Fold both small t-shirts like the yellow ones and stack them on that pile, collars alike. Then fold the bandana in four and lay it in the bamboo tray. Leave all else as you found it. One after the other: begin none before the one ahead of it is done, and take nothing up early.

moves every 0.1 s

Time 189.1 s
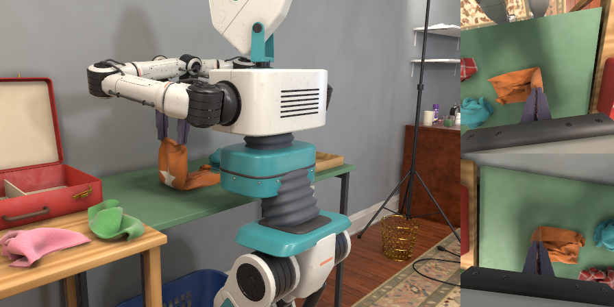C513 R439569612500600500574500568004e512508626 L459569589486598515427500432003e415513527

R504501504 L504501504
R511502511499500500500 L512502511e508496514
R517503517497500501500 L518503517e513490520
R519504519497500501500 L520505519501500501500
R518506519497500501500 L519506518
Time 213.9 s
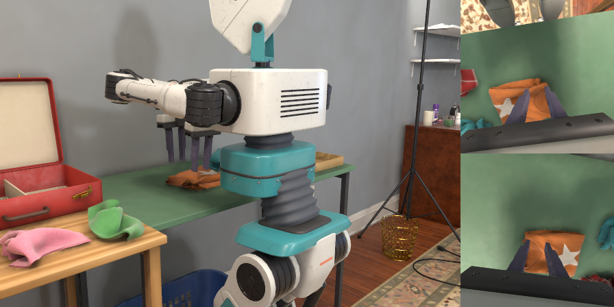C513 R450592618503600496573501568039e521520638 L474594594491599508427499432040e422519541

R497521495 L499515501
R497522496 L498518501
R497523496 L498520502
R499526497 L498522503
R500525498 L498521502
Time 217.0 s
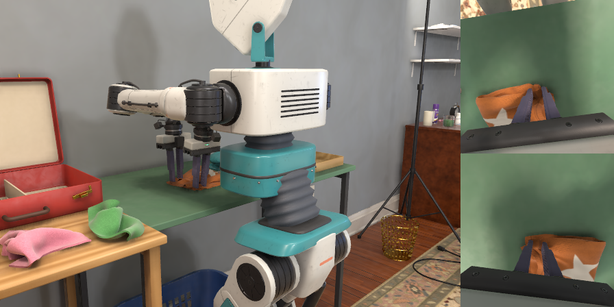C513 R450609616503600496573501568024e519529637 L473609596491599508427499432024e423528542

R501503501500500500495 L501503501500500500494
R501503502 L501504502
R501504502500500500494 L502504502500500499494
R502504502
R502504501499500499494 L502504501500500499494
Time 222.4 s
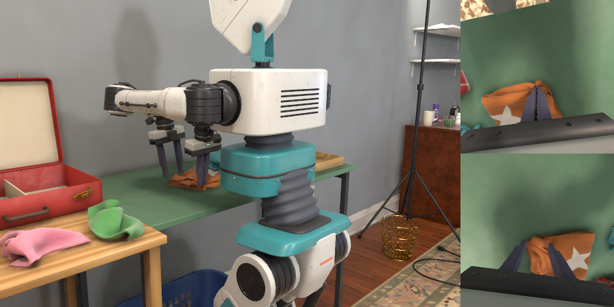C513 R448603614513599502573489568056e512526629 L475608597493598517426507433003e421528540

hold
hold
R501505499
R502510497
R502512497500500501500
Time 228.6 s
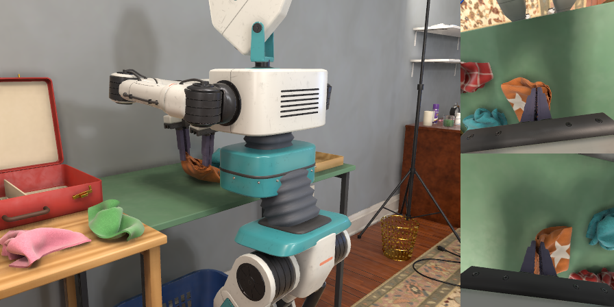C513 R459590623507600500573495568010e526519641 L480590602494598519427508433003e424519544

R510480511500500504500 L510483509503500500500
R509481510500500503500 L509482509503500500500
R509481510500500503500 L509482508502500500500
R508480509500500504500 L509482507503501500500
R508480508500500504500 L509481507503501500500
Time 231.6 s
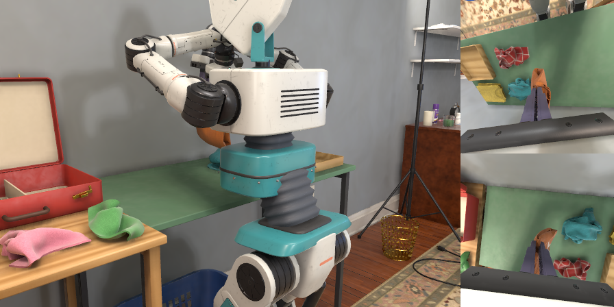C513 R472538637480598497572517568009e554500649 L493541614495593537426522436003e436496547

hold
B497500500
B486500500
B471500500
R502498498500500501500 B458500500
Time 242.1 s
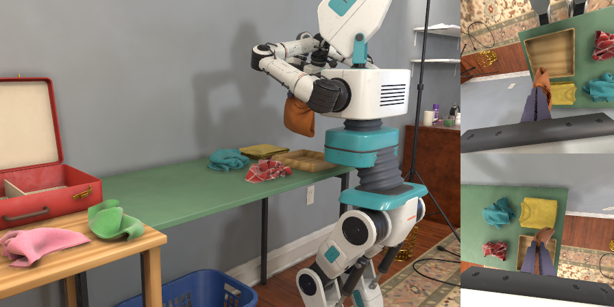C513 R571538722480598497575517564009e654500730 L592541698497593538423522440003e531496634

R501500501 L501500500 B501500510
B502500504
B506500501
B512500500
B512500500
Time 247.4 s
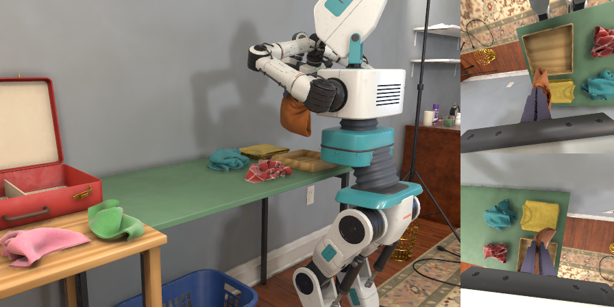C513 R567538724480598497574517565009e650500734 L587541700497593538424522439003e528496636

R495502507501500501500 L495500507501500500500
R490504514501499501500 L491501515502499500500
R488505517501499501500 L488502518503499499500
R488505517502499502500 L489502518504499499500
R488506516503499502500 L489502517504499499500
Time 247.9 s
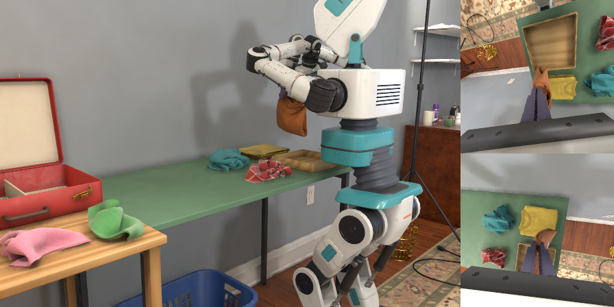C513 R562540731478598498573518566009e647502734 L583542707497591541425525439003e527498636

R488507516502499502500 L489503516503499500500
R488507516502499502500 L489504516503499500500
R489507516502500502500 L489504516503499500500
R489507515502500502500 L489504516503499499500
R488508515502499502500 L489505515503499499500
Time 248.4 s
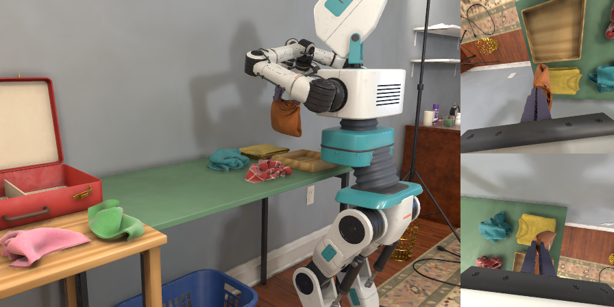C513 R556544739475597501572518568009e643504734 L577544716497589546426529439003e525501636

R488509515503499501500 L489506515503499500500
R488509514502500501500 L490506514503500500500
R489510514502500501500 L490507514
R489511514503500501500 L490509514502500500500
R489511514503500501500 L490511514502500500500
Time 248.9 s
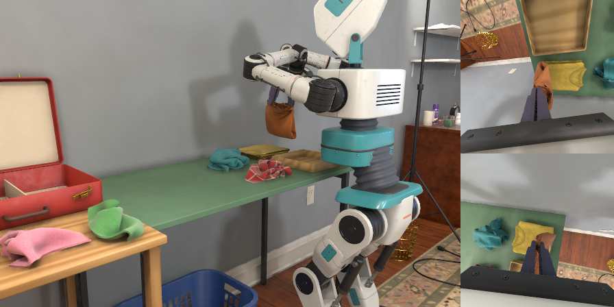C513 R550549746474596504571516568009e638506733 L572548723497587549426531440003e524505636

R489512513502500501500 L490511514503500500500
R489513513502500501500 L490512513
R489513513503500501500 L490513513502500500500
R489514513503500501500 L491514513502500500500
R490513512502500501500 L490514512502500500500
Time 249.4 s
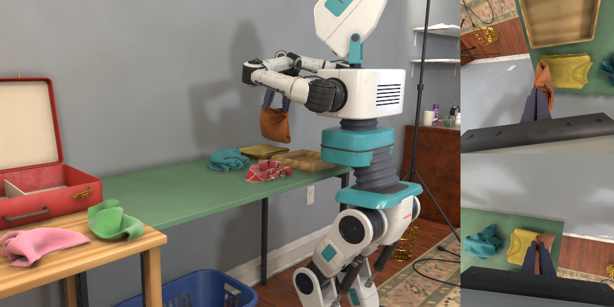C513 R544557754473596508571514569009e633510732 L566555732497585553426534442003e523510637

R494508508 L494508507
hold
hold
hold
L500500500
hold
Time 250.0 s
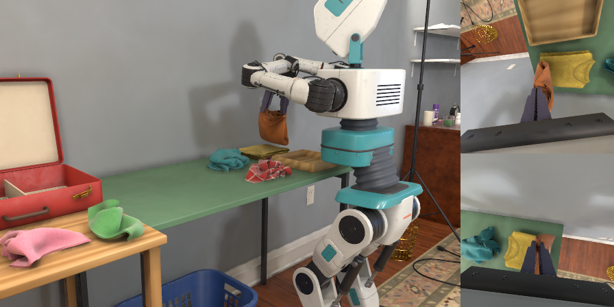C513 R542559756472596509571514569009e632511731 L564557733497584553426534442003e522512637

hold
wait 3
R499505499 L500505500
R498511499501500499500 L499511499
R497513499 L497513498501499499500
R496512498 L497512497
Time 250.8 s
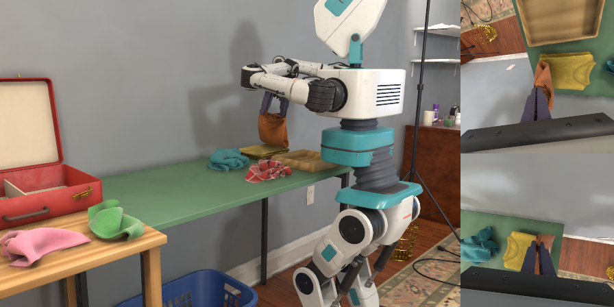C513 R541562756473596510571513569009e631512731 L564561733497584554426535442003e521514637

R496512497501500500500 L497512497
R495512496501501499500 L496513496
R494511495502501499500 L494512495500500501500
R492510493502500499500 L492511493
R490510491502500499500 L491511490500500501500
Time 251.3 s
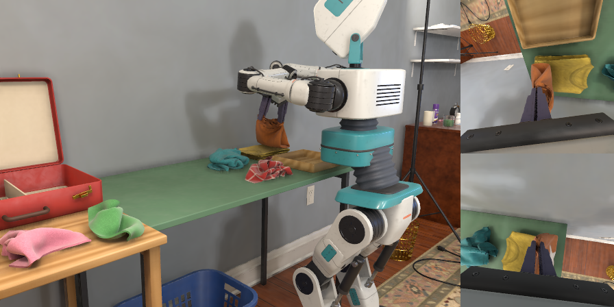C513 R538569753474596512572511568009e628514730 L561568731497584554426535442003e518517634

R489510490502500499500 L488511488501499501500
R487510488502500499500 L487510488
R487510488502500499500 L486510488500500501500
R487511488503500499500 L487511488
R488511489503500499500 L488512489500499501500
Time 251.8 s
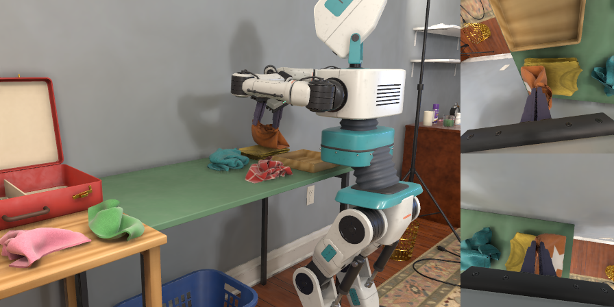C513 R532574748477596515573507568009e622516727 L554573725495583555426534442003e512520627

R490511491502500499500 L490512490500499501500
R491511492502500499500 L491512491
R491512492 L491513492499500501500
R491513492502500499500 L492514492499500502500
R492513493 L493514493
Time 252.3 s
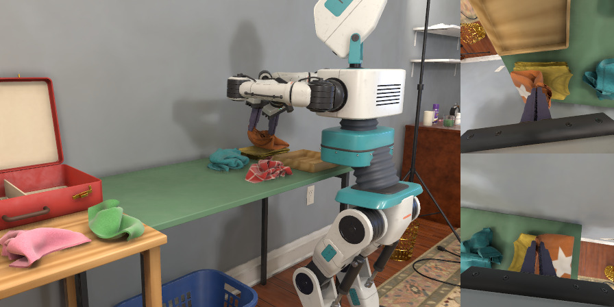C513 R527580743478596519573503568009e616519723 L549580720493583555426532441003e508523623

R493513494502500499500 L493513493500499501500
R494513494502500499500 L494513494500499501500
R494513495 L494513495
R495513495501500499500 L495513495499500501500
R496512496502500499500 L495513495
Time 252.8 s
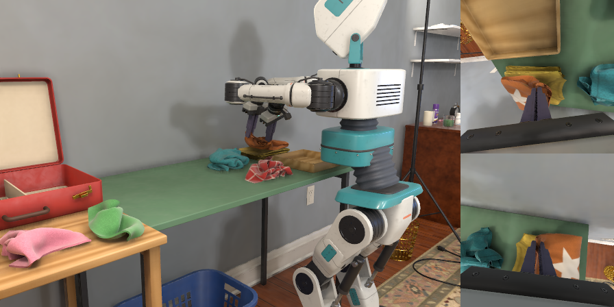C513 R523588739481596522573500568009e611522719 L545588716490583554425530441003e506527620

R496512497502500499500 L496513496
R496513497501500499500 L497513496
R496513497501500499500 L497513497500499501500
R497511498501500499500 L498512497499499501500
R499507500 L499508498
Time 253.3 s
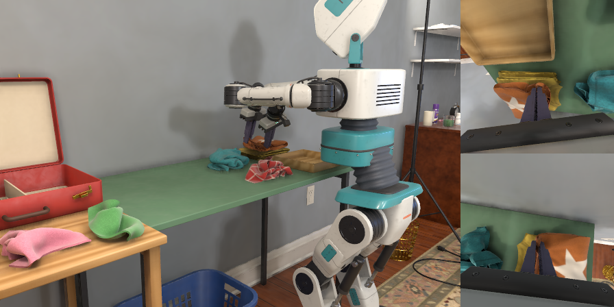C513 R521595738483596524574497568009e608525716 L544595714489584553425529440003e506530619

hold
hold
hold
hold
R498500497 L498499497
R497499494501500500508 L496499494500500500514
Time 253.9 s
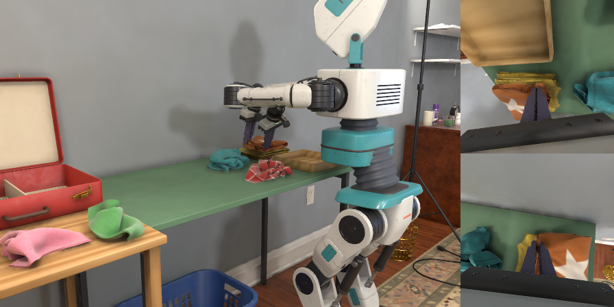C513 R521595737483596524574497568009e607526716 L543596714489584553425528440003e506530618

R497499494 L496499495500500500506
R497500496500500500514 L497499497500500500510
R498500498499500500506 L498499498
R498500499 L498499498500500500517
R498500499500500500490 L498499499
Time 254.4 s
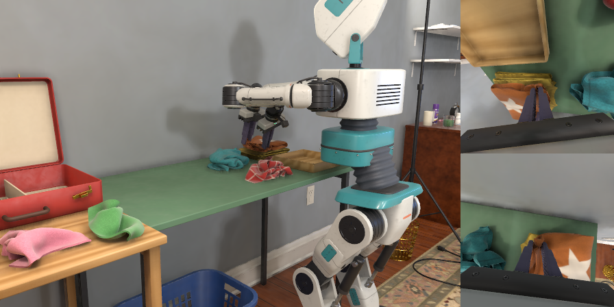C513 R519595735483596524574496567022e606525715 L541595711489584553425528440017e504530616

R499500499500500500507 L498499499500500500519
R499500499 L498499498
R498500498 L498499497
R495500495500500501500 L496499496
R493500493499500502500 L495499495
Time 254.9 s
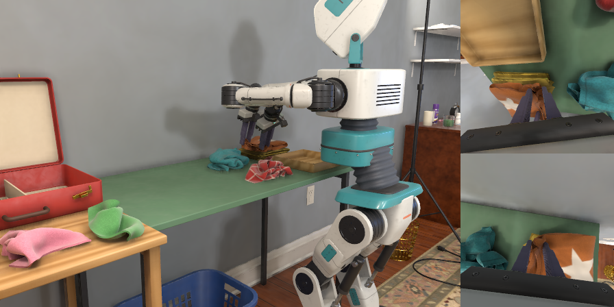C513 R518595734482595524574497567030e605526713 L540594710489584553425528440026e504530614

R490500491499500502500 L494500494
R488500489499500502500 L492500493
R487500487499499502500 L490500491
R488500488499499502500 L491500490
R490499491499500502500 L492499490
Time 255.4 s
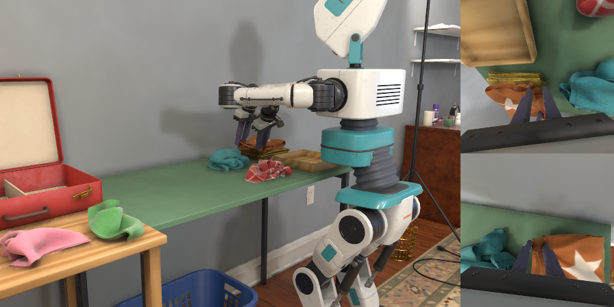C513 R512595728478595522573501568030e601526709 L535594705489584553425528440026e501529608

R492498493498500502507 L492498491500500500504
R495494495498500501500 L492494491498500500500
R498488496497499500513 L494490490496500500509
R500479496497499499500 L496483488495500501500
R501473496497500499507 L497478486494500501513
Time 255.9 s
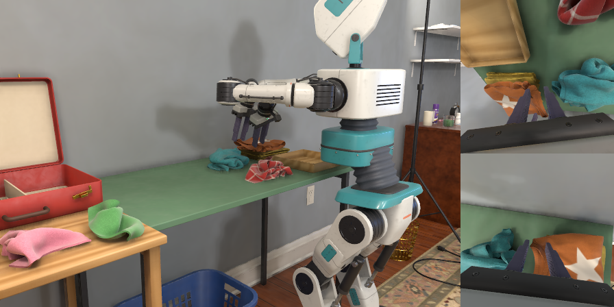C513 R510588725478596517573505568050e600524707 L532588699488587549425524438039e500526604

R502471494497500499500 L497477484494499501500
R504471495497500499508 L497478483494499500505
R506474496497500498500 L497480482493500500500
R509477498498500496508 L497481481492500499504
R512478498498500495500 L497483478491499499500
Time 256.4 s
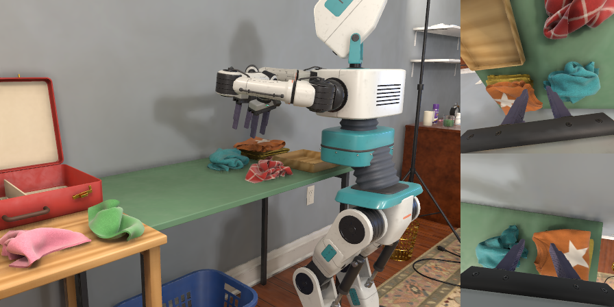C513 R512575723481597512573505568066e599517705 L531578691488591539425518436048e499518601

R515479499498500496508 L498484475490499499504
R518479500498500496500 L499484473490500499500
R522480502498500495508 L499484472491500499504
R524480502498500495500 L499485469491500499500e501486490
R527481502498500496508 L500485467490499499504
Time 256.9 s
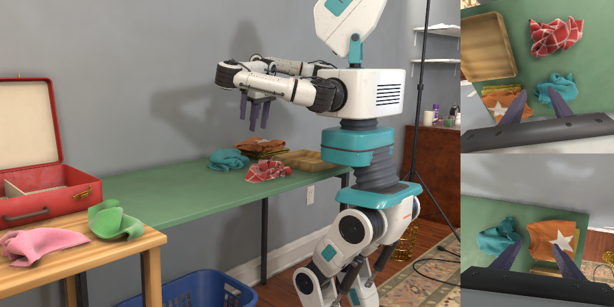C513 R524562723490599509573502568090e604510709 L530568674490597521426507433060e499511596

R530481503498500496500 L501485466490499499500
R529483504498500496500 L500487467491500499500
R518489502499500497500 L500493479
L500498493498500500500
hold
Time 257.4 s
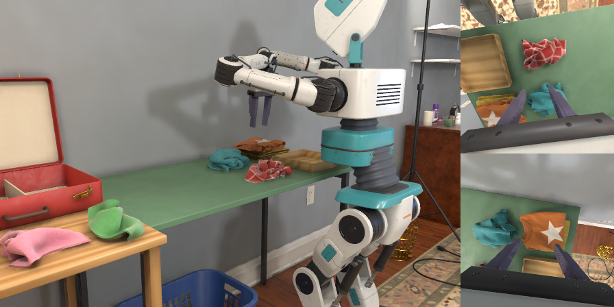C513 R534556724494600507573500568090e611506716 L530564662491599511426501432060e499508591

hold
R504506512500500500494 L500500500
R508511523501500501487
R509514528502501502500
R508514527502500502481
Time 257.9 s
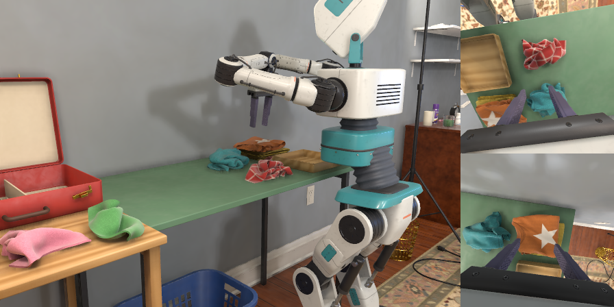C513 R537561734492599509574500568084e615508720 L530564663491599511426500432060e499508591

R507515524502500502500
R506516523502500502491
R506516522502500502500
R505516521503500502494
R505517519503500502500
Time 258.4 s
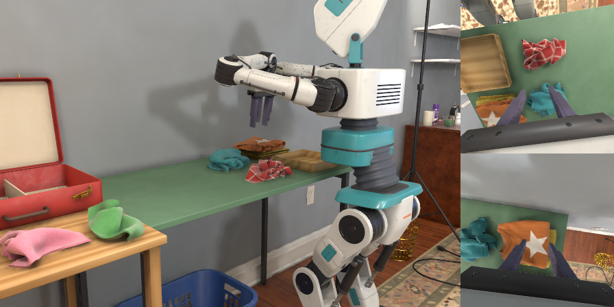C513 R540569745489599513573499568058e621513726 L530564663491599511426500432060e499508591

R504517517502500502494
R503517516502500503500
R502518515502500502493
R501518513502500502500
R500518511502500502500
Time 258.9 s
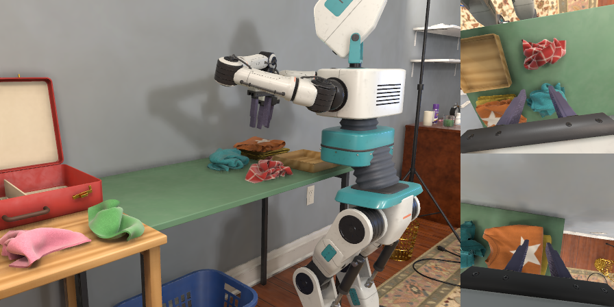C513 R542580754485597517573500568045e625518729 L530564663491599511426500432060e499508591

R499519510
R498520509
R498521508
R498522507
R499523506
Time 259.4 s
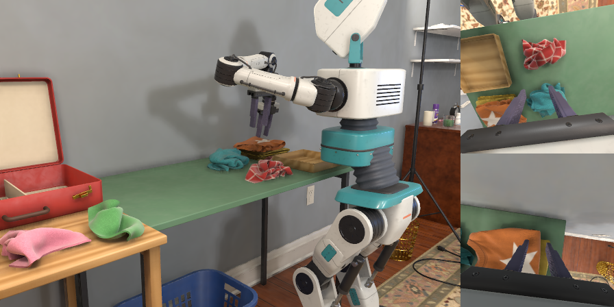C513 R541590758484597517573500568045e625524729 L530564663491599511426500432060e499508591

R498521505
R499513503
hold
R500500500
hold
R500500500500500500491
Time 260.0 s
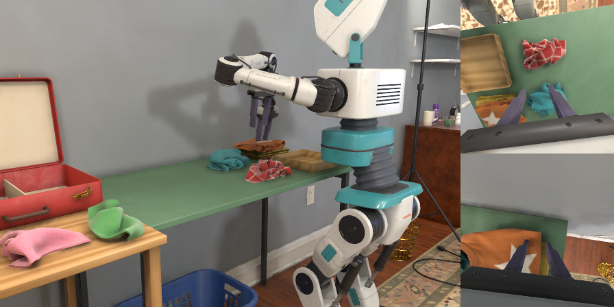C513 R540596760484597517573500568045e624527729 L530564663491599511426500432060e499508591

R500500499
R499500499500500500482
hold
R499500499500500500490
R499500499
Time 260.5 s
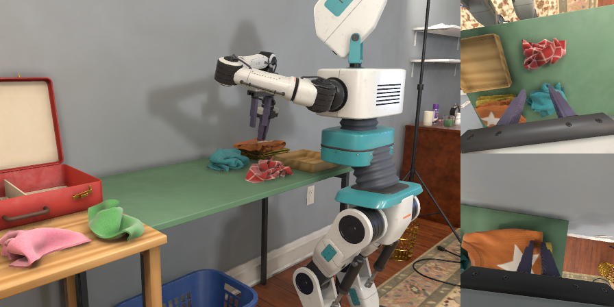C513 R540596759484597517573500568018e623527729 L530564663491599511426500432060e499508591

R499500499500500500491
R499500499
R499500499500500500495
hold
R499501499
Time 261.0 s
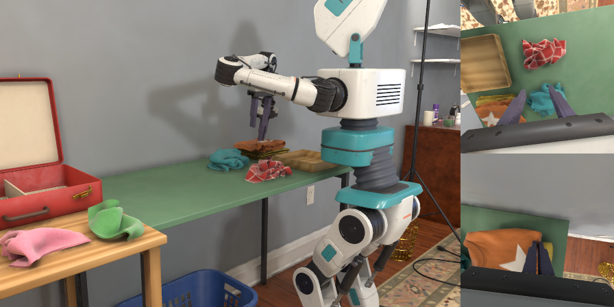C513 R539596759484597517573500568005e623527729 L530564663491599511426500432060e499508591

hold
hold
R500500500
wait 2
R503500501500501500500
R506500502500502501500
R508499503500503501500
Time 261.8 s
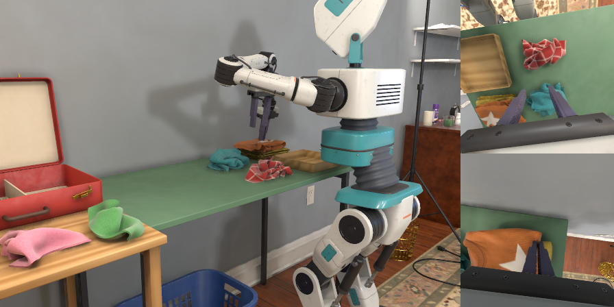C513 R541595759483597518575501566005e625527730 L530564663491599511426500432060e499508591

R509499503499503500500
R508500502499503500500
R507500502500503501500
R508499502500502501500
R508499503499502500500
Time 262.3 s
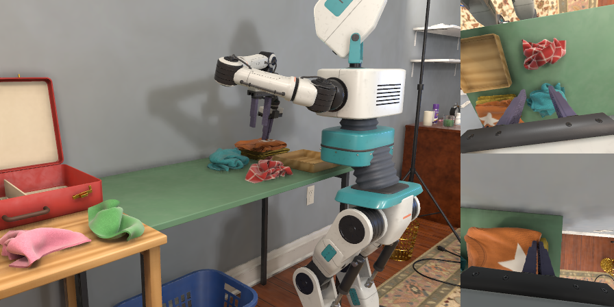C513 R545595760483597518578502563005e630527732 L530564663491599511426500432060e499508591

R508499503499503500500
R507500502500503500500
R505500501
hold
hold
hold
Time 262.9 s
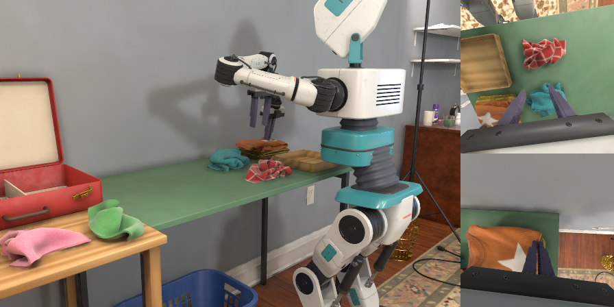C513 R548595761484597518580502560005e632526733 L530564663491599511426500432060e499508591

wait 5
R500499501500500500514
R501499502
R502499502
R501499501500500500513
R500498500
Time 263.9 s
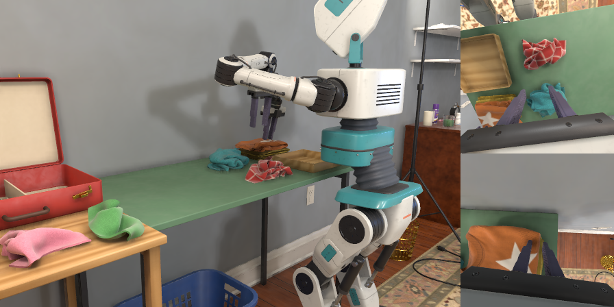C513 R548594762484597518580502560028e633526734 L530564663491599511426500432060e499508591

R500497500500500500504
R500493499
R500486497499499499504
R500478494
R501473492499499499504
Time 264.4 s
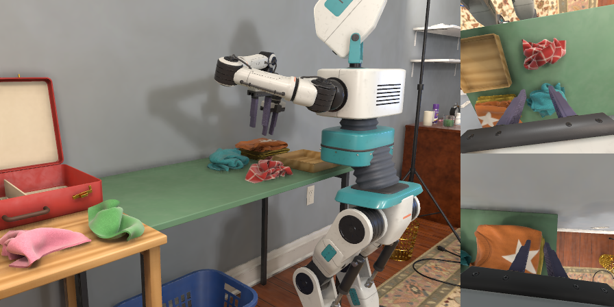C513 R548587760484597517579502561040e632523733 L530564663491599511426500432060e499508591

R501473491499498498500
R500475490498498498509
R499478488498499498500
R498482487498499498508
R497483485498499498500
